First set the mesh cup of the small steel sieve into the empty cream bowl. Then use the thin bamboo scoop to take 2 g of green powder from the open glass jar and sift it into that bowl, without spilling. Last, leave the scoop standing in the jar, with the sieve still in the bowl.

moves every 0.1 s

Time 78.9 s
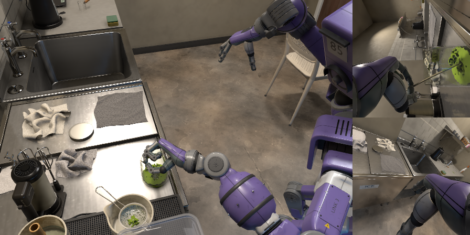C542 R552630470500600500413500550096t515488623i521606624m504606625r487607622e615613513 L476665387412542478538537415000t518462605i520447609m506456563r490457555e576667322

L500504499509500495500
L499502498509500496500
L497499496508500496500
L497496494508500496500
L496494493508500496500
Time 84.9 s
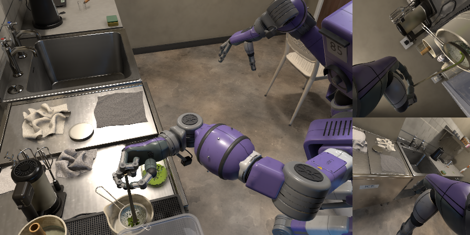C542 R552630470500600500413500550096t515488623i521606624m504606625r487607622e615613513 L473633344478499402598497478000t518462605i520447609m506456563r490457555e564627339

L509501485513500507500
L513502478519500511500
L515504475522500513500
L515508474523500514500
L515510474522500513500
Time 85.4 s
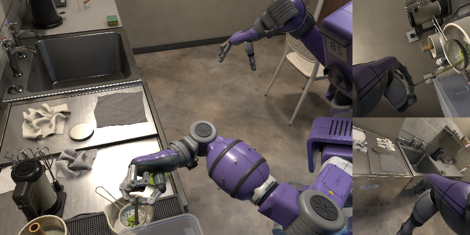C542 R552630470500600500413500550096t515488623i521606624m504606625r487607622e615613513 L479636333476526407596522481000t518462605i520447609m506456563r490457555e571640327

L513510478519499512500
L511510483516499510500
L508507494510499506500
L505504504504500502500
L499500509
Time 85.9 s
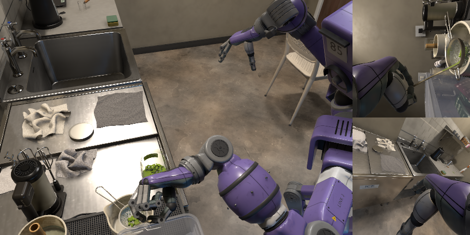C542 R552630470500600500413500550096t515488623i521606624m504606625r487607622e615613513 L484640328471543415592539489000t518462605i520447609m506456563r490457555e574655323

L494500508
L491500502
L490501497
L494500493
L500501491
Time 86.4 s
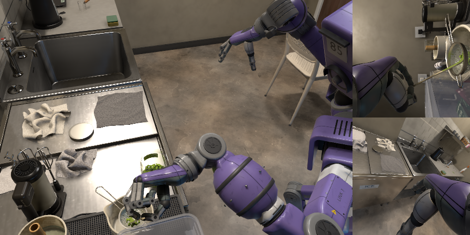C542 R552630470500600500413500550096t515488623i521606624m504606625r487607622e615613513 L480640328471543414592538488000t518462605i520447609m506456563r490457555e573650323

L506501492
L510500496
L510500503
L506500508
L499500510
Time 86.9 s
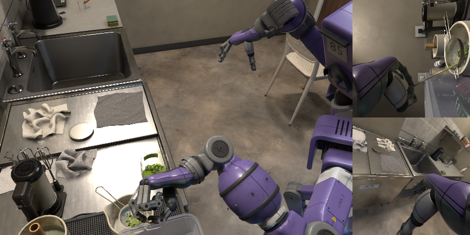C542 R552630470500600500413500550096t515488623i521606624m504606625r487607622e615613513 L484641328471543415592538488000t518462605i520447609m506456563r490457555e574656322

L494501508
L491501503
L490500497
L494500492
L500501490
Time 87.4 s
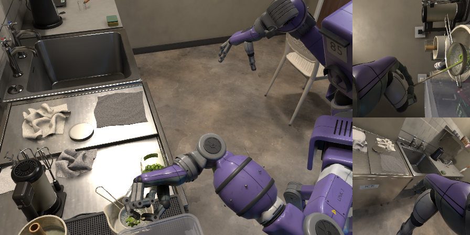C542 R552630470500600500413500550096t515488623i521606624m504606625r487607622e615613513 L480641328471543414592538488000t518462605i520447609m506456563r490457555e573651323

L507501492
L510500497
L509500503
L506500508
L500500510
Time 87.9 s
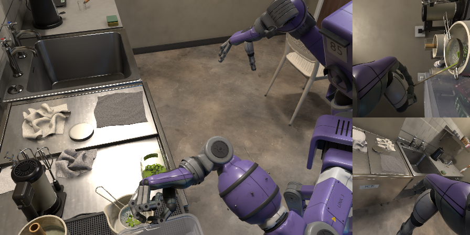C542 R552630470500600500413500550096t515488623i521606624m504606625r487607622e615613513 L484641328471543415592538488000t518462605i520447609m506456563r490457555e574656322

L494500508
L490500502
L490500497
L495500493
L501500490
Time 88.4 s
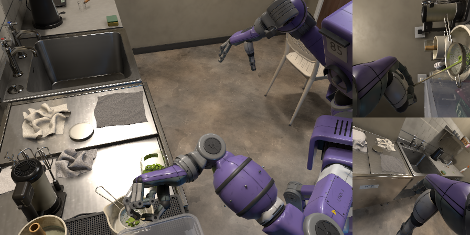C542 R552630470500600500413500550096t515488623i521606624m504606625r487607622e615613513 L481641328471543414592538488000t518462605i520447609m506456563r490457555e573651323

L506500492
L509500497
L509500504
L506500508
L500500509
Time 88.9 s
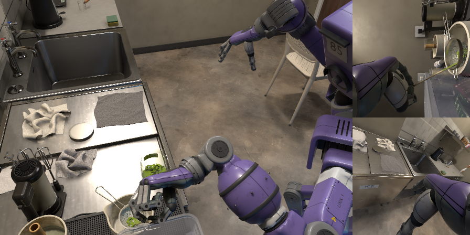C542 R552630470500600500413500550096t515488623i521606624m504606625r487607622e615613513 L484641328471543415592538488000t518462605i520447609m506456563r490457555e574656322

L494500508
L491501503
L490500497
L494500492
L500500490
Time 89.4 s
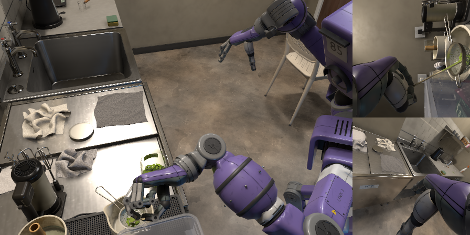C542 R552630470500600500413500550096t515488623i521606624m504606625r487607622e615613513 L480641328471543414592538488000t518462605i520447609m506456563r490457555e573651323

L506500492
L510499497
L509500503
L506501508
L500500510
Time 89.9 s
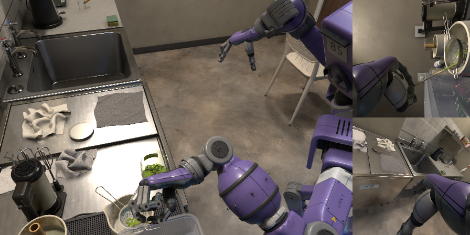C542 R552630470500600500413500550096t515488623i521606624m504606625r487607622e615613513 L484641328471543415592538488000t518462605i520447609m506456563r490457555e574656322

L494500508
L490500502
L490500497
L495500493
L501500490
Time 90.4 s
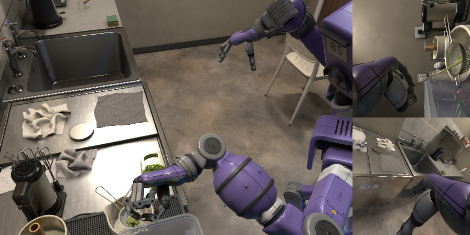C542 R552630470500600500413500550096t515488623i521606624m504606625r487607622e615613513 L481641328471543414592538488000t518462605i520447609m506456563r490457555e573651323

L506500492
L509500497
L509500504
L506500508
L500500509
